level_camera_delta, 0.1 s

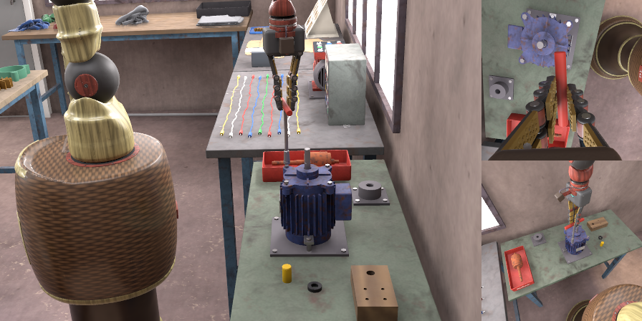R 84 448 1419, 0 100 1, -99 0 -12, 13. Base. Camera 796, -2 39 92, 100 5 0

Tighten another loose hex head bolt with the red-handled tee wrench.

R500499500500450500487 B500500500
